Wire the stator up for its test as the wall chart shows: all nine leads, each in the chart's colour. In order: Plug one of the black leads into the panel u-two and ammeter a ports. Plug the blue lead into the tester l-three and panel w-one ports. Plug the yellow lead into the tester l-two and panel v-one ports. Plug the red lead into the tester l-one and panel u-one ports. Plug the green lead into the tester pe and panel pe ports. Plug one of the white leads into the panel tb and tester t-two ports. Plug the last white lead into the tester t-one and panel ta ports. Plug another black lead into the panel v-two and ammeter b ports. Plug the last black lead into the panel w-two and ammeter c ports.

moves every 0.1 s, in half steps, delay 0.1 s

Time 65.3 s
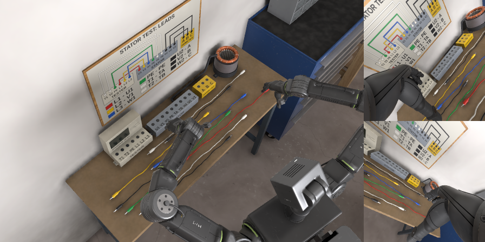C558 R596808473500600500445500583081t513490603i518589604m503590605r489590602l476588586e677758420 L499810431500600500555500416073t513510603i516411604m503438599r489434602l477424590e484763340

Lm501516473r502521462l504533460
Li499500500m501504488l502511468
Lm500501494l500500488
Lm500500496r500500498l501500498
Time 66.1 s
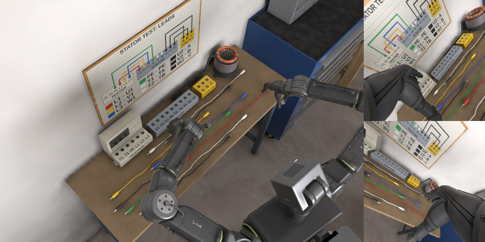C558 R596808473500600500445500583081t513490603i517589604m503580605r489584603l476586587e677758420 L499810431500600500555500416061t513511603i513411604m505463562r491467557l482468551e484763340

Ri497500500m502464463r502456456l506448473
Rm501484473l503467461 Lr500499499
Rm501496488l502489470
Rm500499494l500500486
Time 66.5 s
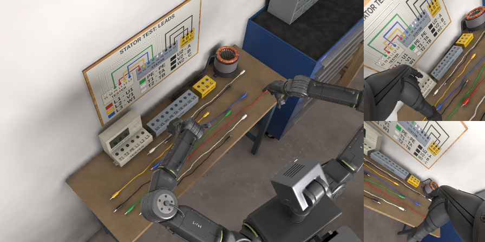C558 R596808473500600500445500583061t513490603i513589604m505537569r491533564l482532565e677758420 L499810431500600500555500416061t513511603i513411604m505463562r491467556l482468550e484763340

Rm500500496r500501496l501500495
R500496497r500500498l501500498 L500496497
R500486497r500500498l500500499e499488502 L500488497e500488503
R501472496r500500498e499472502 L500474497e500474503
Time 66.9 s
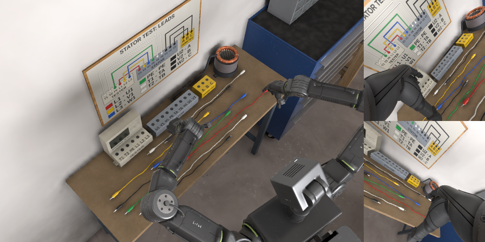C558 R596808473500600500445500583061t513489603i513589604m505537563r491533557l482532551e677758420 L498810431500600500555500416061t513511603i513411604m505463562r492466556l482468550e484763340

R503458497r500500499e499458502 L501458496e500460503
R503446497r500501499e497450500 L501446496e500452503
R500436497e496446499 L501436496e502448501
R500438497e496446499 L501438498e502448501
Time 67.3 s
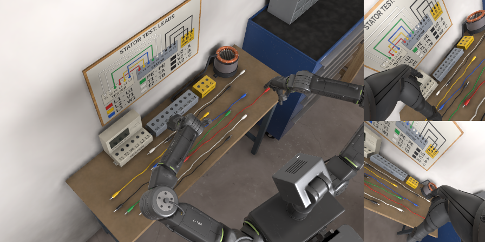C558 R596801473500600500445500583061t513489603i513589604m505537563r491533556l482532551e677752420 L499804430500600500555500416061t513511603i513411604m505463562r492466556l482468550e484757339

R500444497e496448502 L501444498e500450503
R500450497e497450503 L500450497e500450503
R500450497e497450503 L500450497e499450502
R500448497e497448503 L500450497e500450503
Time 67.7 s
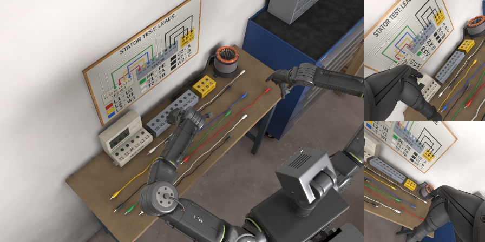C558 R596791473500600500445500583061t513489603i513589604m505537563r491534556l482532551e677743420 L499793431500600500555500416061t513511603i513411604m505463562r492466556l482468550e484747339

R500448497e497448500 L500448497e500450503
R500450497e497450500 L500450497e500452503
R501450496e497452500 L500450497e500454503
R501452496e499452502 L500452497e500454503
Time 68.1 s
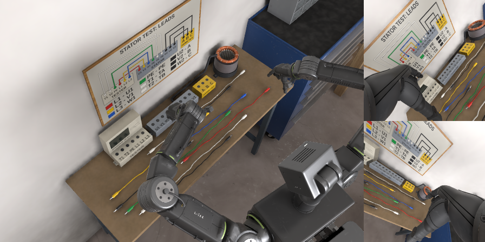C558 R596781473500600500445500583061t513489603i513589604m505537563r491534556l482532551e677733420 L499783431500600500555500416061t513511603i513411604m505463562r492466556l482468550e484738339

R500452497e497450503 L500452497e500454503
R500452497e497450503 L501452496e500452503
R500450497e497450503 L501450496e500452503
R501454496e497450503 L500454497e500452503
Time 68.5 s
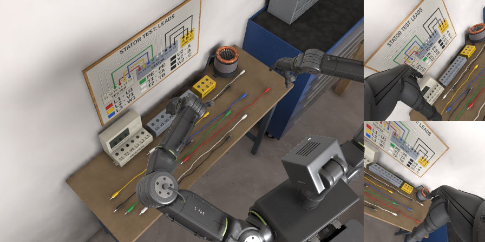C558 R596772473500600500445500583061t513489603i513589604m505537563r491534556l482532551e677725420 L499774431500600500555500416061t513511603i513411604m505463562r492466556l482468550e484729339

R501464496e497454503 L500464497e499458504
R500478497e497470503 L500480497e499474504
hold
hold
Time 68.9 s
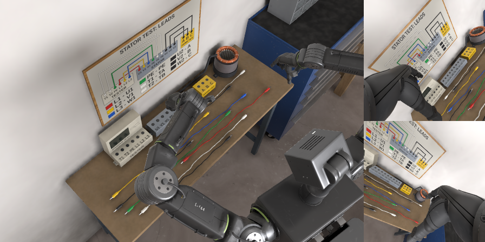C558 R596767472500600500445500583061t513489603i513589604m505537563r491534556l482532551e677717420 L499769431500600500555500416061t513511603i513411604m505463562r492466556l482468550e484722340

hold
hold
hold
B501500501
B507500505
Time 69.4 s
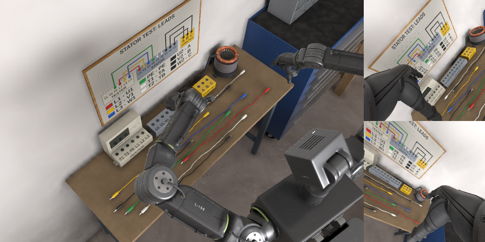C558 R596767473500600500445500583061t513489603i513589604m505537563r491534556l482532551e677717420 L498769431500600500555500416061t513511603i513411604m505463562r492466556l482468550e484722340

L500498497 B516500512
B527501519
B537501526
R492502506 B544501531
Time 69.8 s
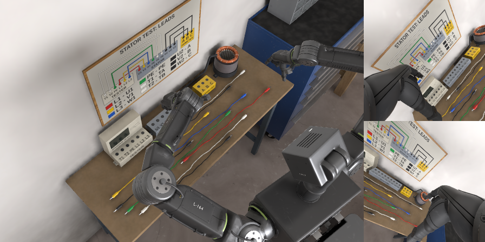C558 R589766477500600500442500582061t513489603i513589604m505537563r491534556l482532551e670716428 L493768431500600500558500418061t513511603i513411604m505463562r492466556l482468550e480722341

B547501534
B548502535
B546502533
B541501530
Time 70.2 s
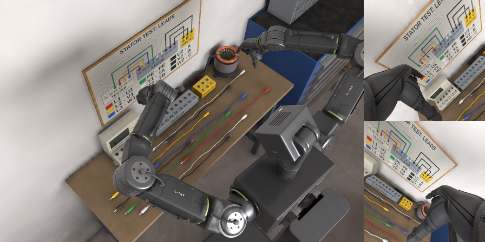C558 R561767493500600499434501575061t513489603i513589604m505537563r491534556l482532551e649717450 L470769438500600499566499424061t513511603i513411604m505463562r492466556l482468550e468722345

B534501525
B525501518
B514500510
hold
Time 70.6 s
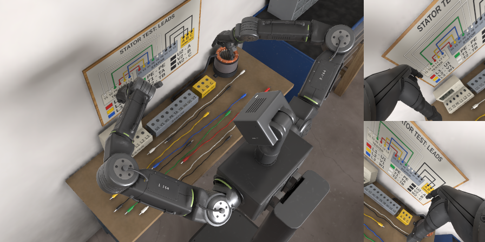C558 R540767501501600500429501570061t513489603i513589604m505537563r491534556l482532551e631717466 L453769440500600500571500430061t513511603i513411604m505463562r492466556l482468550e458721347

hold
hold
hold
hold
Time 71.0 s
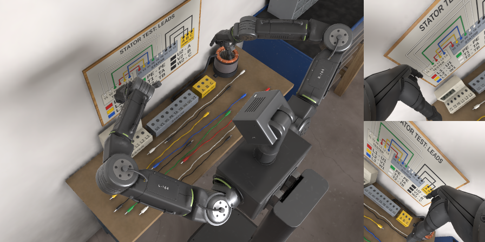C558 R540766501500600500428500570061t513489603i513589604m505537563r491534556l482532551e630717467 L453768439500600500571500430061t513511603i513411604m505463562r492466556l482468550e458721347

hold
hold
hold
hold
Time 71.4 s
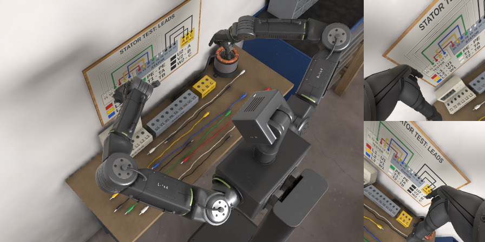C558 R539767502501600500428501570061t513489603i513589604m505537563r491534556l482532551e629717467 L452769440500600500571500430061t513511603i513411604m505463562r492466556l482468550e458722348

L505498496
L504504502500504500500
L507512509498508501500e495512514
L515520519498516504500e490524520
